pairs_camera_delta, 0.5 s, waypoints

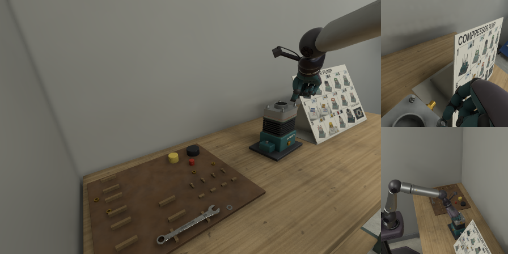R 389 -94 692, -6 86 50, 65 -35 67, 3, tips 17 33 106, 18 58 108, 7 44 65, -10 42 57, -21 41 52. Base. Camera 417, -9 -91 -40

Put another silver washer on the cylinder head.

position x=+7 y=-1 z=+3 rotation rx=+0.3 ry=+0.1 rz=+0.0 grip=-3 thumb thumb_x=+0 thumb_y=+3 thumb_z=-2 index index_x=+1 index_y=-5 index_z=-2 middle middle_x=+0 middle_y=+0 middle_z=+0 ring ring_x=+0 ring_y=+0 ring_z=+0 little little_x=+1 little_y=-1 little_z=+1 | base forward=+0 left=+0 turn_left=+0.0
